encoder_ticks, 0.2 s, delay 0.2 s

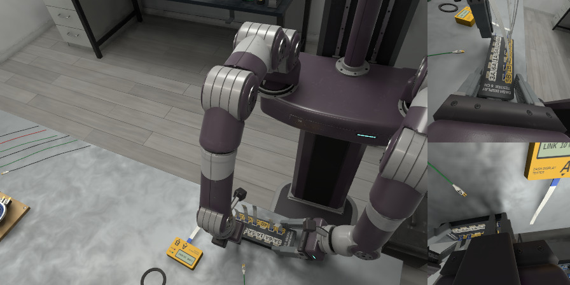R joints 2 55 20 85 -1 36 0, 421 -200 839, -26 0 -96, -2 -100 0, 14. L joints -13 61 34 86 102 56 -1, 374 -67 828, -1 -83 -56, -100 2 0, 70. Torso joints 774. Base. Camera 757 -14 1685, -56 -32 -76, -39 92 -10
2065,2674,2272,3014,2042,2454,2049,14,1904,2745,2430,3026,3211,2685,2038,70,774,0,0,2048

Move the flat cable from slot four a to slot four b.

2067,2661,2284,3036,2041,2434,2048,14,1897,2754,2430,3020,3217,2673,2038,59,773,0,0,2048
